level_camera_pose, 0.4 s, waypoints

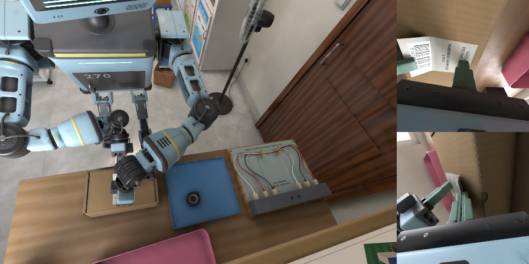R -151 754 240, 17 54 -83, -10 84 53, 0. L -137 759 150, -22 96 -17, 18 -13 -98, 0. Base. Camera 860, 16 84 51, 98 -19 0
R462689310517554417490584553000 L466690287478596483518487402000 B500500500

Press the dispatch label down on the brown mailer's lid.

R462688310517554417490584553016 L466691287478596483518487402000
